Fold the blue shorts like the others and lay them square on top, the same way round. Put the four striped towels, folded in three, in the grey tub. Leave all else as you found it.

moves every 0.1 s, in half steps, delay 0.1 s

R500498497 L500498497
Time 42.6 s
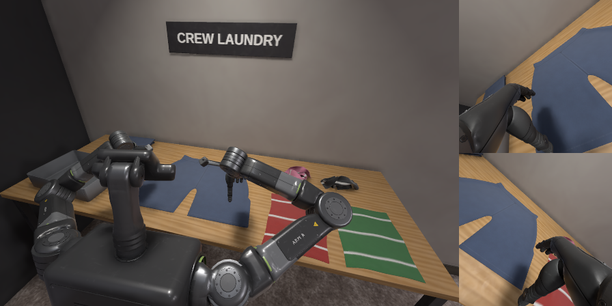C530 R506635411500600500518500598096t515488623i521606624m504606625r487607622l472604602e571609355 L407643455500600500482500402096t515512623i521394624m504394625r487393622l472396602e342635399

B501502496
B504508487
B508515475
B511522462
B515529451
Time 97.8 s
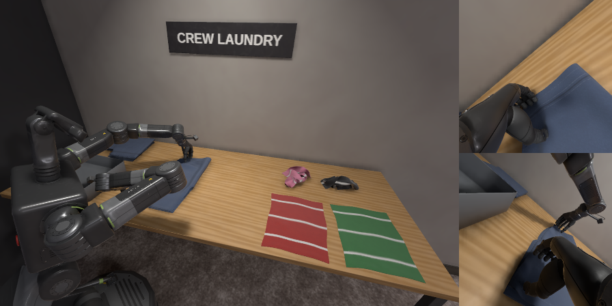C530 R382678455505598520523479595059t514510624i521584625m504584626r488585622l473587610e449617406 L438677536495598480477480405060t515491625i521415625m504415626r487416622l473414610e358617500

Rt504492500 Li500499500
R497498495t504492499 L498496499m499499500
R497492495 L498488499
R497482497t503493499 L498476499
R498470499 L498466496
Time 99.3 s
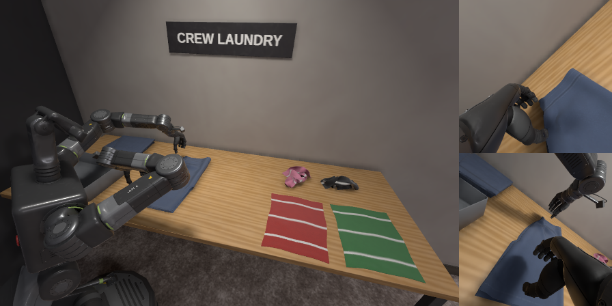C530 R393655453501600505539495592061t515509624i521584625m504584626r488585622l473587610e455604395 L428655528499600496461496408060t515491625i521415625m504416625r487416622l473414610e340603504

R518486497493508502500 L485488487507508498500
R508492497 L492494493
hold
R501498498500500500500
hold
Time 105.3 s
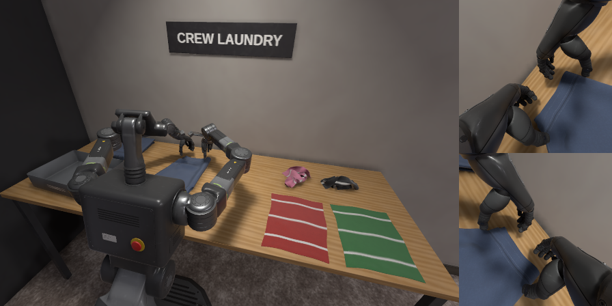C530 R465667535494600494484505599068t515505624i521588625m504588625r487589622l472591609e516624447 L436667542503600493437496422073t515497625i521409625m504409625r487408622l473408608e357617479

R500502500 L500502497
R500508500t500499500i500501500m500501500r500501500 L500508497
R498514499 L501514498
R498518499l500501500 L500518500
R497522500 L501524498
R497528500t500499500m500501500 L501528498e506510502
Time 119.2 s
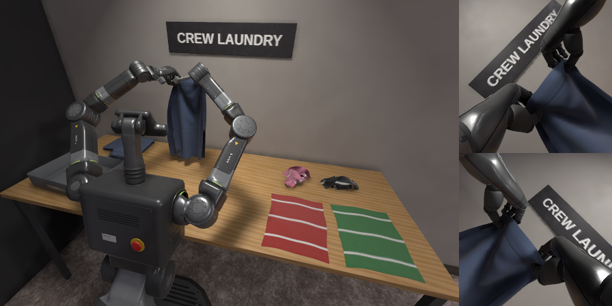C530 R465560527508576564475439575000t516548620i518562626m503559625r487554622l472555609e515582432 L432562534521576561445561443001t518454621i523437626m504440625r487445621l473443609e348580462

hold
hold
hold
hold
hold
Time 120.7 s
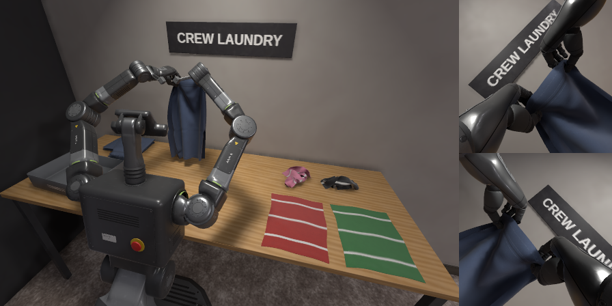C530 R465560527508576564475439575000t516548620i518562626m503559625r487554622l472555609e515582432 L432562534521576561445561443001t518454621i523437626m504440625r487445621l473443609e348580462

hold
hold
hold
hold
hold
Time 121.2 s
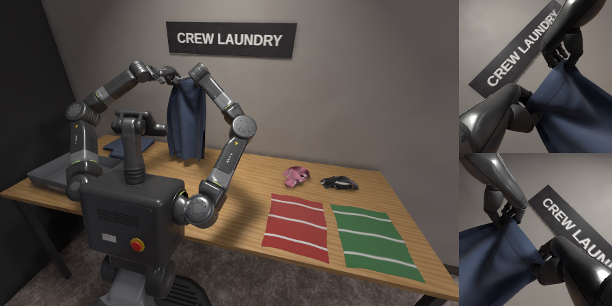C530 R465560527508576564475439575000t516548620i518562626m503559625r487554622l472555609e515582432 L432562534521576561445561443001t518454621i523437626m504440625r487445621l473443609e348580462

hold
hold
hold
hold
hold
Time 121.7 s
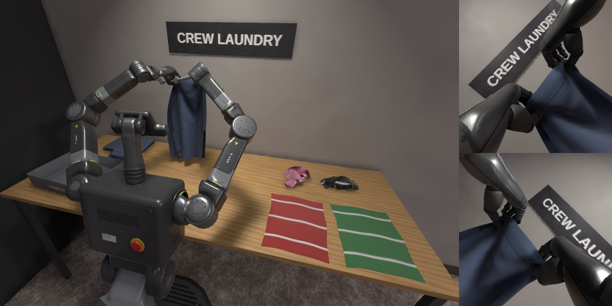C530 R465560527508576564475439575000t516548620i518562626m503559625r487554622l472555609e515582432 L432562534521576561445561443001t518454621i523437626m504440625r487445621l473443609e348580462

hold
hold
hold
hold
hold
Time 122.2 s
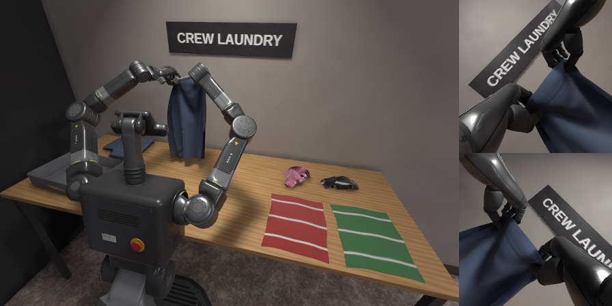C530 R465560527508576564475439575000t516548620i518562626m503559625r487554622l472555609e515582432 L432562534521576561445561443001t518454621i523437626m504440625r487445621l473443609e348580462

hold
hold
hold
B500503500
B500510500
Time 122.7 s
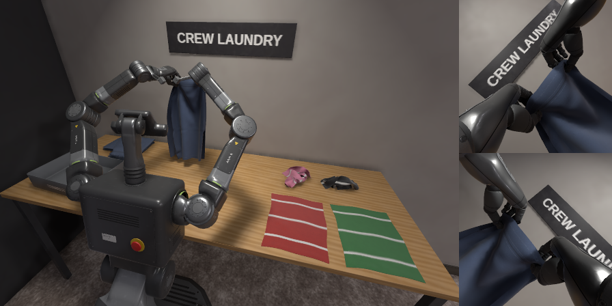C530 R465560527508576564475439575000t516548620i518562626m503559625r487554622l472555609e515582432 L432562534521576561445561443001t518454621i523437626m504440625r487445621l473443609e348580462

B500518500
B499526500
B499533500
B499540500
B499546500
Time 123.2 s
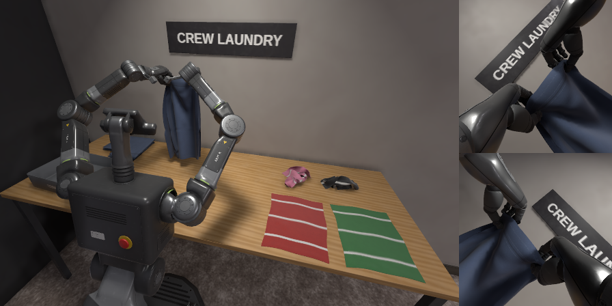C530 R455561529507576564475439575000t516548620i518562626m503559625r487554622l472555609e504582434 L422562536521576561445561443001t518454621i523437626m504440625r487445621l473443609e337580464

B499552500
B499556500
B499560501
B499563501
B499565500
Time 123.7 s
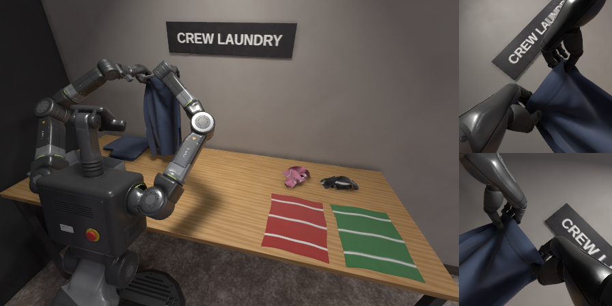C530 R422560536507576564475439575000t516548620i518562626m503559625r487554622l472555609e476582440 L390562543521576561445561443001t518454621i523437626m504440625r487445621l473443609e309580471

B499565500
B499565500
B499564500
B499562500
B499559500
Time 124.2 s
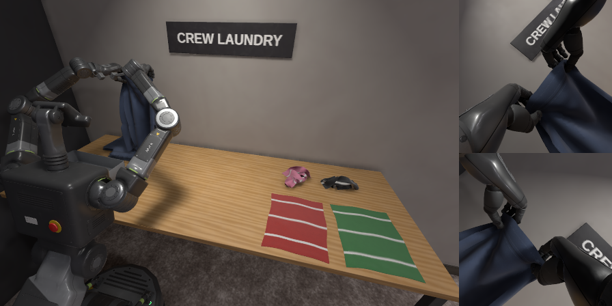C530 R387560544508576564475439575000t516548620i518562626m503559625r487554622l472555609e441582448 L355562552521576561445561443001t518454621i523437626m504440625r487445621l473443609e274580479

B499554501
B499551500
B499544500
B499538500
B499531500
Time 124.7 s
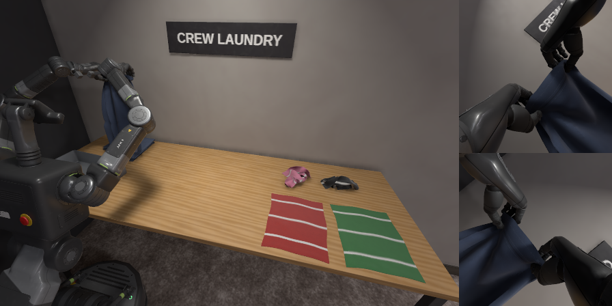C530 R359560550508576564475439575000t516548620i518562626m503559625r487554622l472555609e412582455 L327562558521576561446561443001t518454621i523437626m504440625r487445621l473443609e245580485

B500523500
B500515500
B500507500
hold
hold
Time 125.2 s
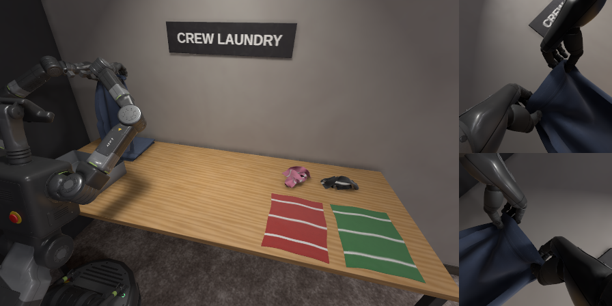C530 R351561552508576564475439575000t516548620i518562626m503559625r487554622l472555609e402582457 L318562560521576561446561443001t518454621i523437626m504440625r487445621l473443609e235580487

R501498496
L496498499
hold
hold
hold
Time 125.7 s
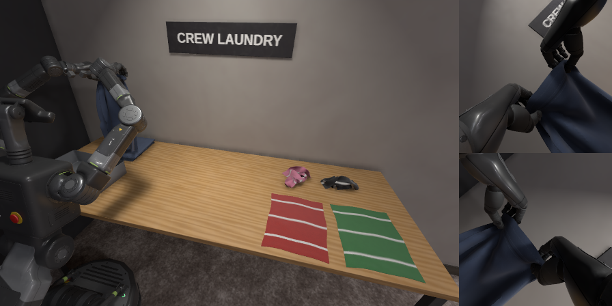C530 R351561552508576564475439575000t516548620i518562626m503559625r487554622l472555609e401582457 L319562560521576561446561443001t518454621i523437626m504440625r487445621l473443609e234580487

R503496497
hold
hold
hold
hold
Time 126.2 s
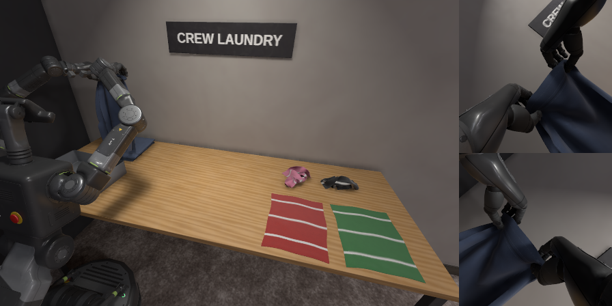C530 R351561552508576564475439575000t516548620i518562626m503559625r487554622l472555609e401582457 L319562560521576561446561442001t518454621i523437626m504440625r487445621l473443609e234580487

hold
hold
R498500493499502502500 L494500492498498499500
R494504489499504504500 L488506489497496497500
R486508485498506506500 L479512487495492496500
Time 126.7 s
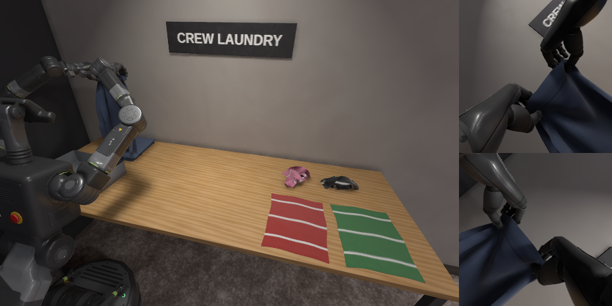C530 R351561552507577564476439576000t516548620i518562626m503559625r487554622l472555609e401582457 L318562559521577561446561441001t518454621i523437626m504440625r487445621l473443609e234580487

R485512484496508507500 L475518486494490495500
R483516486495508509500 L471522485491490495500
R485520487495510509500 L471526488491488495500
R494524492496508507500 L478528492
R501524496 L486528498497494497500
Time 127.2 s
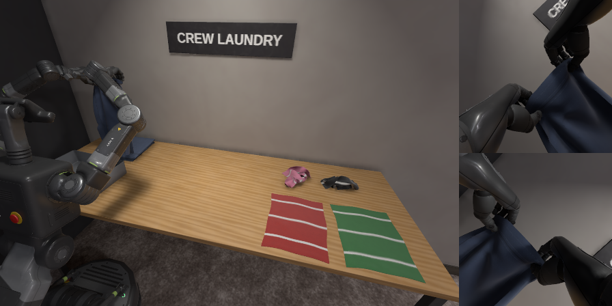C530 R345566549506579561485441579000t516548620i518562626m503559625r487554622l472555609e400582458 L313568556519579558454560434001t518454621i523437626m504440625r487445621l473443609e228582486

R512524505 L496526507
R518522513 L504526517
R524524524 L510524525
R528522529 L513524530e516504512
R529522533 L517522536
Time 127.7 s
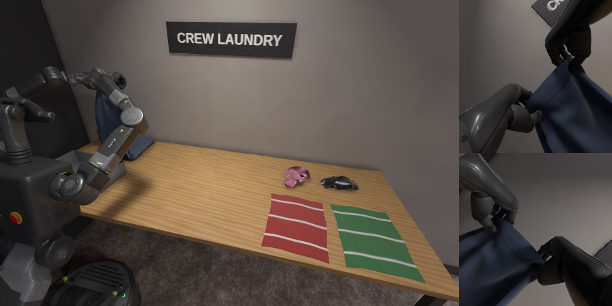C530 R347573553505580560486441579000t516548620i519562626m503559625r487554622l472555609e402585459 L314575560520580557456559433001t518454621i523437626m504440625r487445621l473443609e227585488

R529522536 L517520539
R530524539 L517522541
R530526542 L516522543
R527524539 L514522542
R524524537 L508524539
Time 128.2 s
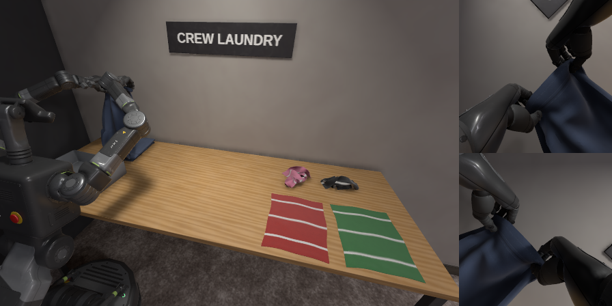C530 R352580563505580560486441580000t516548620i519562626m503559625r487554622l472555609e402590462 L319582570520580557456559433001t518454621i523437626m504440625r487445621l473443609e233587492

R519524533 L505524536
R518526531 L504524535
R518526531 L504526532
R518526531 L504526532e516508509
R516528530503504500500 L502526534503498500500e515512510
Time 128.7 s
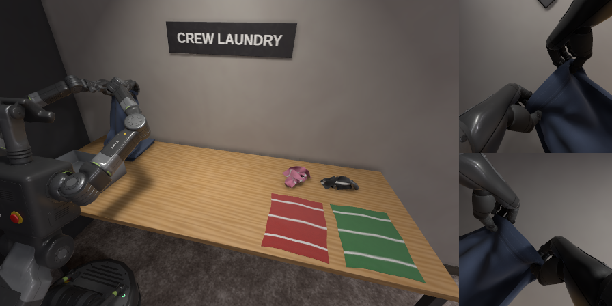C530 R355587572505580560486441580000t516548620i519562626m503559625r487554622l472555609e400594466 L322589579520580557456559433001t518454621i523437626m504440625r487445621l473443609e238591496

R516528530 L501524533
R516528530503502500500 L501526533503498500500
R516528530503502500500 L502526531503498500500
R515524526504502498500 L502524528504498501500
R513520522 L499520523
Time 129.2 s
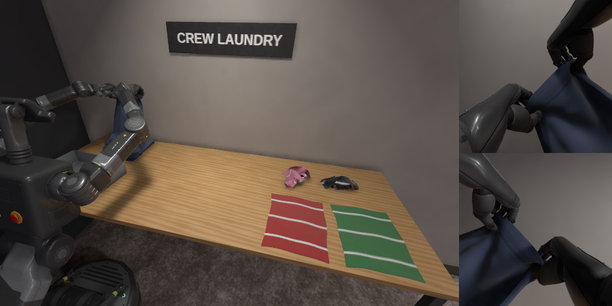C530 R357594581506579562487440578000t516548620i519562626m503559625r487554622l472555609e398599469 L324596588520579559456561434001t518454621i523437626m504440625r487445621l473443609e242595498

R511514515 L497512516503500500500
R511510509 L495508512
hold
L496498502
hold
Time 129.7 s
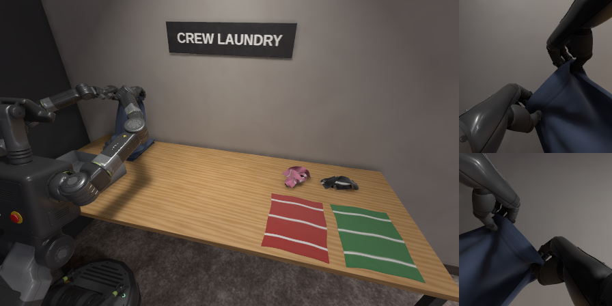C530 R358598584506578562486439578000t516548620i519562626m503559625r487554622l472555609e396601471 L325599591520578560456561435001t518454621i523437626m504440625r487445621l473443609e244597500

R508498497
L494498500
hold
hold
R508498497
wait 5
R510500501 L496500502
R509506505501500498500 L496504505
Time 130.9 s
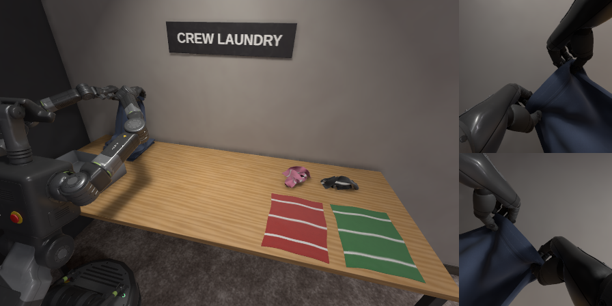C530 R358598584506578562486439578000t516548620i519562626m503559625r487554622l472555609e396601471 L325599592520578560456561435001t518454621i523437626m504440625r487445621l473443609e244598500

R511512509 L498510511502500501500
R509514514501500498500 L498514517
R511520518 L500518521502500501500
R513524522503500497500 L502520523503500503500
R512526523 L503522524504500501500
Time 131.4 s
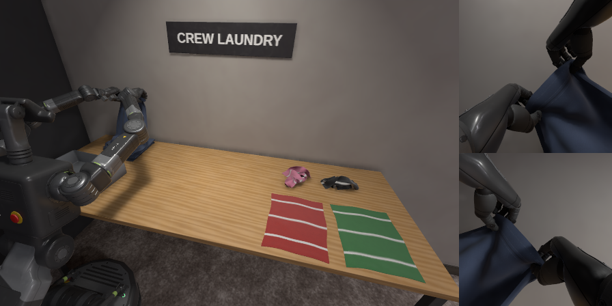C530 R359601588506577563485438577000t516548620i519562626m503559625r487554622l472555609e395603472 L326602595520577560455562435001t518454621i523437626m504440625r487445621l473443609e246600501

R512524523503500497500 L503524524504502501500
R509526524503498497500 L503524524
R510526522 L503524524503502503500
R510522519501500498500 L504520520
R508518515501500498500 L502516515e520508504
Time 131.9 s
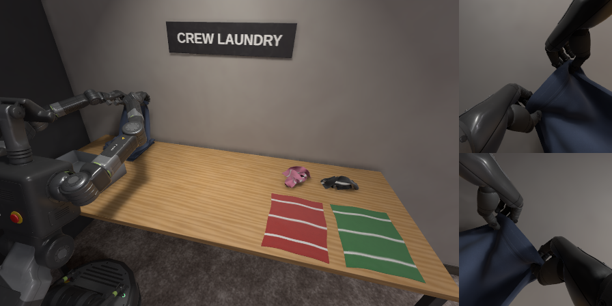C530 R360608595507576564482438576000t516548620i518562626m503559625r487554622l472555609e390607475 L328609602520576562453563438001t518454621i523437626m504440625r487445621l473443609e251604503

R506512511 L502510510
R505508507 L501506508503500500500
hold
hold
R504498495
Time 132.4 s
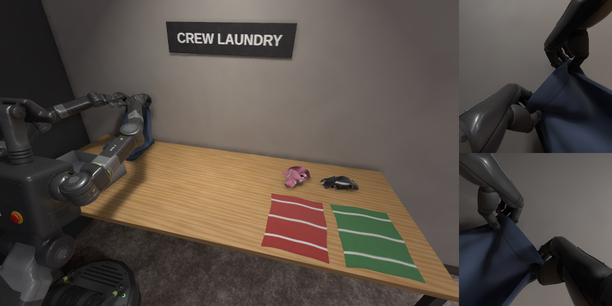C530 R361612598507576565481437576000t516548620i518562626m503559625r487554622l472555609e387609476 L328613605520576562452563439001t518454621i523437626m504440625r487445621l473443609e254606504

hold
hold
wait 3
R502492489 L496490489
R500484479 L495484482499500502500
R498474469501500498500 L492474472499502502500
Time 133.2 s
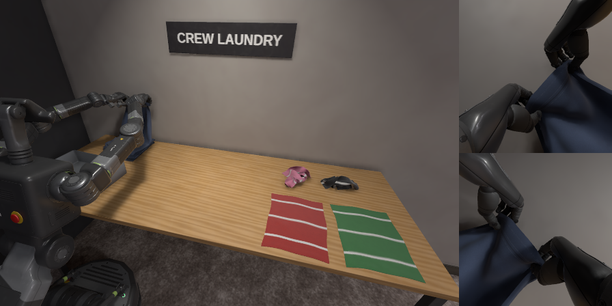C530 R361612598507576565481437576000t516548620i518562626m503559625r487554622l472555609e387609476 L328612605520576562452563439001t518454621i523437626m504440625r487445621l473443609e253605504

R496468462 L492466464
R496460456498500499500 L490458457500502503500
R494452449 L490452451500502503500
R492448445497498500500 L489450448499504502500
R492448445 L488448447e473472485
